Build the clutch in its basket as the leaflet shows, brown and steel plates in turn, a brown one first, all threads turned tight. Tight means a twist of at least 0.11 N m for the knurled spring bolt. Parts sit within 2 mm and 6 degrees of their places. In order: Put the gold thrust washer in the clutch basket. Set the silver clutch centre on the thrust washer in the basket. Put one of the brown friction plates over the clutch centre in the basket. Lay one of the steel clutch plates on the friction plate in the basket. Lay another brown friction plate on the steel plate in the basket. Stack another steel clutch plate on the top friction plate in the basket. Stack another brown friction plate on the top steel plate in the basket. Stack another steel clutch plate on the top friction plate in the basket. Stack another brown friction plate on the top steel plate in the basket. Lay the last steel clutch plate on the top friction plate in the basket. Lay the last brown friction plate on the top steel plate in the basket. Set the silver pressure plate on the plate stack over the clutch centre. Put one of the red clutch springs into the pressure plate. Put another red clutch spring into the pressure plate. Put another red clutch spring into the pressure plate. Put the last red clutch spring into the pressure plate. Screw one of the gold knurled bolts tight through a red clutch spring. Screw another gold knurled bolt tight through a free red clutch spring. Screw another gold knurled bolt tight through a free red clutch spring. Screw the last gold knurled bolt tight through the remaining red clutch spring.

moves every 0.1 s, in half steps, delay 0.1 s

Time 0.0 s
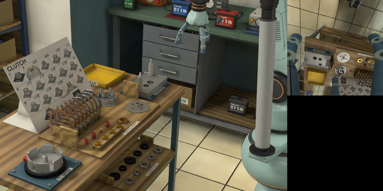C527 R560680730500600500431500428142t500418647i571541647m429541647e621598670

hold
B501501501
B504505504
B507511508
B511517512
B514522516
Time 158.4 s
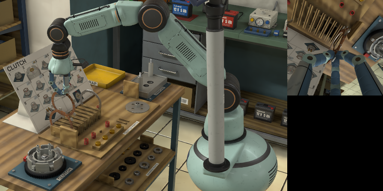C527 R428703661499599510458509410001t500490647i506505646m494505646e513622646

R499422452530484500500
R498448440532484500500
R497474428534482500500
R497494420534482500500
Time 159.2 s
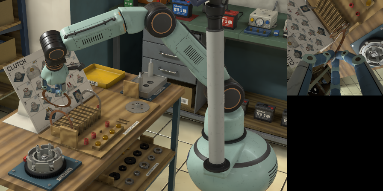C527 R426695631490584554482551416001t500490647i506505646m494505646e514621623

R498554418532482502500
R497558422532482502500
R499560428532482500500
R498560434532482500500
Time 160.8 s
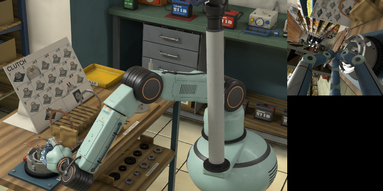C527 R425731598449513585506599489001t500490647i506505646m494505646e503661586

R500500500502498500500
hold
hold
R500510498496502494500
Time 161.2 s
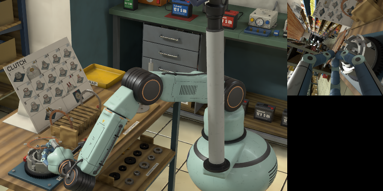C527 R425731598448512584506599490001t500490647i506505646m494505646e503661586

R500518498495502488500
R500524498495502490500
R500528498495502492500
R500526498i490492493
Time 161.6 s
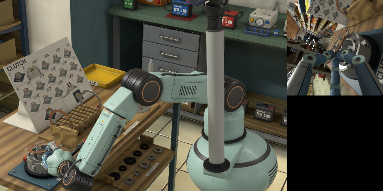C527 R425736597450519585513598486001t500490647i506505646m494505646e503663586

R500520500t500507497i492494495m508495495
R500512502t500502499i497498499m503498499
Rt500499500i501501500m499501500
Rt500497500i503502500m497502500
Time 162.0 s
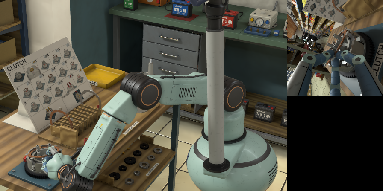C527 R425739597451520585514598485003t500489647i506505647m493505647e502665585

Rt500496500i504502500m496502500
R500500500i504502500
hold
hold
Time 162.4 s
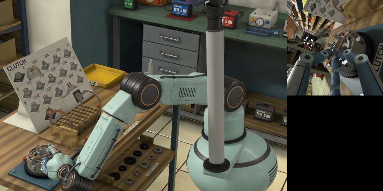C527 R425739597451520585514598485011t500485647i510508646m489507647e502665585

hold
hold
hold
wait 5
R507500488t500499500i503501500m497501500
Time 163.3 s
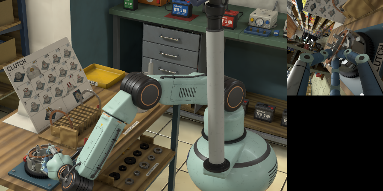C527 R425739597451520585514598485012t500485647i511508646m489507647e502665585

R516498475t500499499
R523498463i503500500
R524496466498500500500
R521492487492502501500
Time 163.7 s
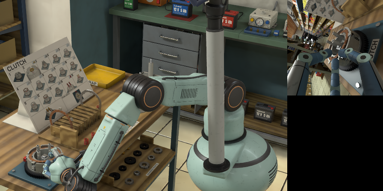C527 R429739591450520584514598485016t500484646i514508646m486508647e505664582

R517486513486506505500
R513482543478512506500
R514476565472514506500
R518474583470512506500
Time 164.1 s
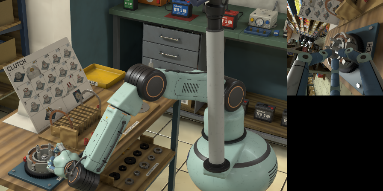C527 R433735599455531584508595469016t500484646i514508646m486508647e506653588

R522472596472512506500
R523474602474512506500
R523476602476512504500
R523476604478512504500
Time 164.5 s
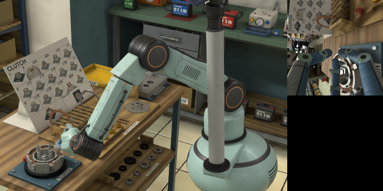C527 R438730620460546580500587450016t500484646i514508646m486508647e508634603

R523476604478510504500
R523478602480510505500
R523478602480510505500
R523480604478510504500
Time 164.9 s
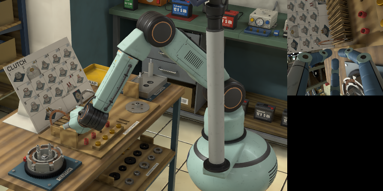C527 R443725642464557574493578437016t500484646i514508646m486508647e515621620

R523480604478510504500
R525482604478510504500
R523482604478510504500
R523482604476512504500
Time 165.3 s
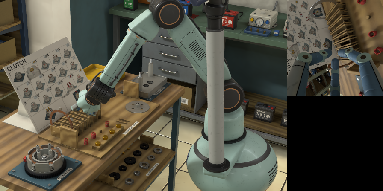C527 R449722665467567566485565426016t500484646i514508646m486508647e524612635

R525482602474512506500
R525484600469514508500
R524486596467514508500
R519490581470514506500
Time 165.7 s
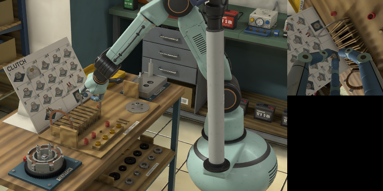C527 R454719686469579552474546415016t500484646i514508646m486508647e534607646

R515494567470514506500
R513498549470514506500
R509498539467514508500
R506500526467514508500
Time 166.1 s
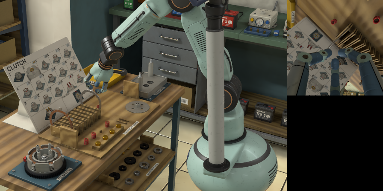C527 R457718697469588536462524410016t500484646i514508646m486508647e538606652

R505502518467512508500
R501504512472510506500
R500504506476510506500
R500504502486506503500
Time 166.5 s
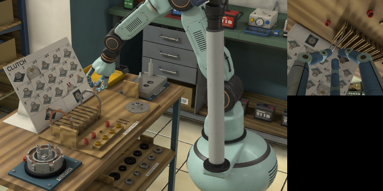C527 R457719700467592520454502411016t500484646i514508646m486508647e539606656

R500502500494502502500
hold
hold
hold
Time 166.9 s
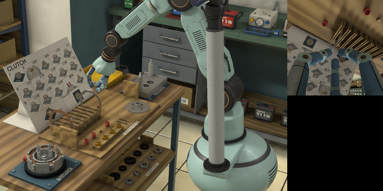C527 R457719700466592518453500412016t500484646i514508646m486508647e538606657

R498510502
R494522502
R490528503
R490530505
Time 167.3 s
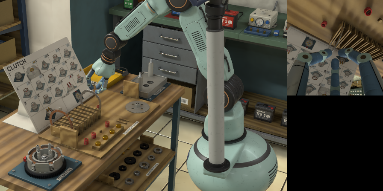C527 R456723701466592518453500412016t500484646i514508646m486508647e536608658

R492528505
R492522503
R496512502
hold
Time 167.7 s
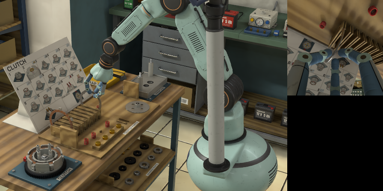C527 R454728701466592518453500412016t500484646i514508646m486508647e532610660

hold
Rt500504500i496498500m505497500
hold
Rt500504500i496498500m505497499
Rt500504500i496497500m505497499
